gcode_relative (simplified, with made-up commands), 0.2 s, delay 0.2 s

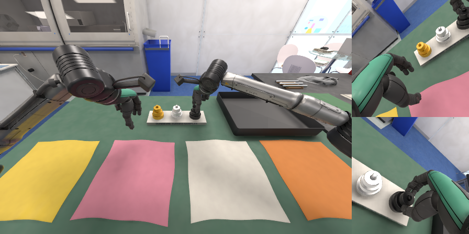R 630 -97 71, 0 0 -100, 100 -1 0, 27, tips 16 25 124, 24 67 125, 7 66 125, -11 43 56, -22 42 50. L 487 141 130, 1 0 -100, -100 -1 -1, 52, tips 15 -13 124, 24 -80 125, 6 -80 125, -10 -40 66, -21 -39 60. Base. Head 0 28. Camera 191 0 394, 75 0 -66, 0 -100 0

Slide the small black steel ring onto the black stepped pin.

T1 G91 G1 X0.0 Y0.1 Z-3.0 A0.0 B0.0 C0.0 S11.4
T2 G91 G1 X0.0 Y0.0 Z0.0 A0.0 B0.0 C0.0 S52.4
